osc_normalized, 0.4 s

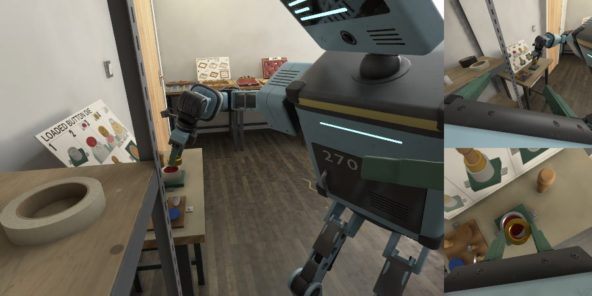R 379 -487 88, 26 -29 -92, -75 -66 0, 50. L 406 145 314, 20 -97 -17, -90 -12 -42, 110. Base. Camera 682 225 449, -53 -75 -40, -80 59 -5

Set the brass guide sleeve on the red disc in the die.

[0.098, 0.004, -0.082, 0.000, 0.000, 0.000, 0.24, 0.000, 0.000, 0.000, 0.000, 0.000, 0.000, -1.00, 0.000, 0.000, 0.000]
